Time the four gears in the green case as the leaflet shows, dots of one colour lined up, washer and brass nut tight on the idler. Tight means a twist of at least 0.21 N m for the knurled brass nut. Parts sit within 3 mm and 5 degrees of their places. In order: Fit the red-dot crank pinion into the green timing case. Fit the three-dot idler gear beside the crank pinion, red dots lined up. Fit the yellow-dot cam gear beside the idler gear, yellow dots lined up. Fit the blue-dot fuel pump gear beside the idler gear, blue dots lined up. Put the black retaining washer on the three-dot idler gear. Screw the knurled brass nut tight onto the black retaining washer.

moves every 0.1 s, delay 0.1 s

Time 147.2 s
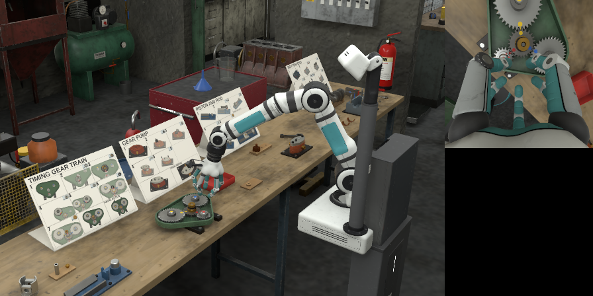C524 R485779763474596504557512582051t500467646i532490646m520527646r480527646l469490646e587672747

R534481499503501517500
R533482500502501516500
R531483500502501513500
R526486500502501508500
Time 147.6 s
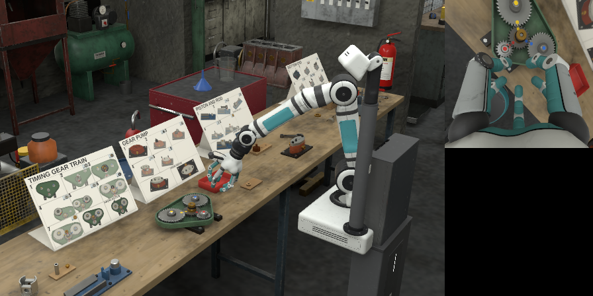C524 R498771763451587508554522581051t500467646i532490646m520527646r480527646l469490646e612664743

R518490500501500504500
R510494501
R505497501
hold
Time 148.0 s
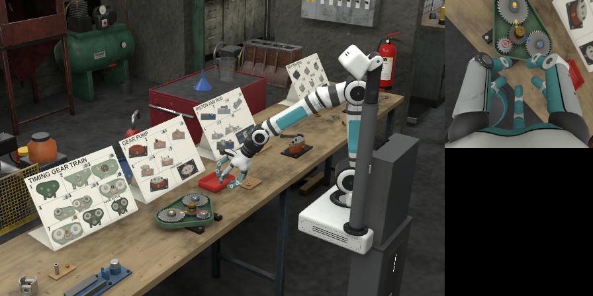C524 R504767763446584509552524582051t500467646i532490646m520527646r480527646l469490646e624663741

hold
hold
hold
R501500501
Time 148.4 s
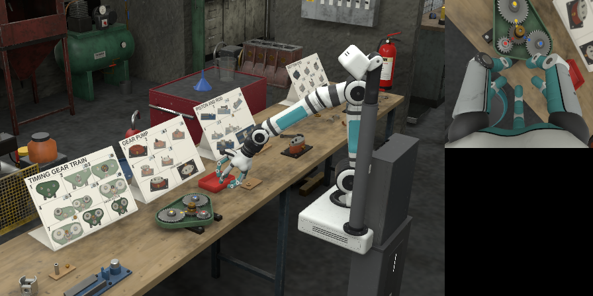C524 R504767763447584509552524582051t500467646i532490646m520527646r480527646l469490646e625663741

hold
R501500501
hold
